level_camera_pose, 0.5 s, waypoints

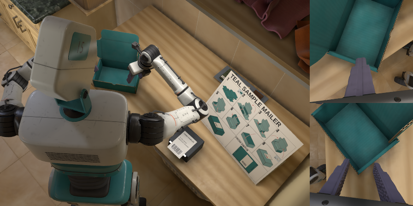R -69 1323 884, -29 94 16, 84 17 52, 54. L -266 1331 944, 30 95 2, 31 -8 -95, 0. Base. Camera 1430, 2 87 49, 100 -2 0
R483831471471594516584517552054 L433833486530595502531492405000 B500500500

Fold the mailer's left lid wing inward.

R476832472475596511562507578054 L426831496535594501558479421000
